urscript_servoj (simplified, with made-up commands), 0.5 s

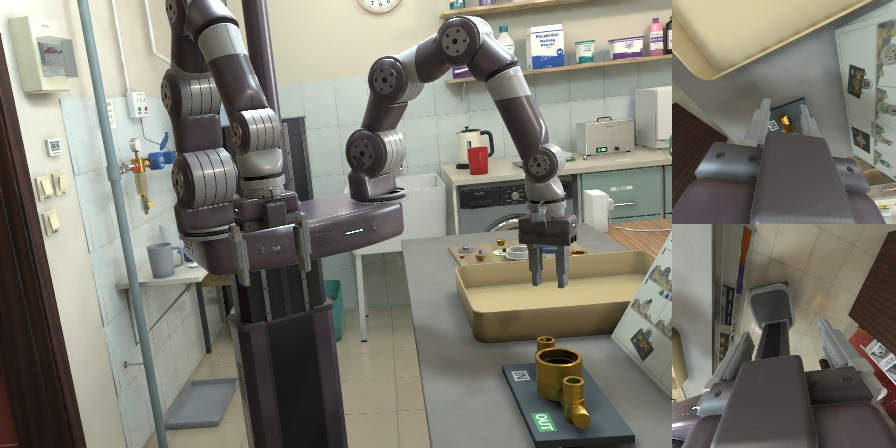R joints -6 0 19 130 0 31 6, 311 -160 1133, 0 0 -100, 0 -100 0, 94. L joints 29 25 34 98 2 23 85, 380 359 1011, 2 -1 -100, 90 44 1, 38. Torso joints 849. Base. Camera 1245 -481 1394, -89 42 -20, 44 89 -11
right: servoj([-0.1124, -0.0051, 0.3309, 2.2764, 0.0008, 0.5409, 0.1116])
right: rq_move(0)
left: servoj([0.4982, 0.4330, 0.5861, 1.7170, 0.0373, 0.3953, 1.4899])
left: rq_move(152)
set_torso([0.849])
set_base([0.000, 0.000, 0.0000])

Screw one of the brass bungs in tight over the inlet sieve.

right: servoj([-0.1130, -0.0043, 0.3310, 2.2754, -0.0015, 0.5403, 0.1142])
left: servoj([0.8568, 0.3465, 0.6220, 1.8253, 0.0052, 0.3466, 1.5824])
set_base([0.000, 0.000, 0.0001])
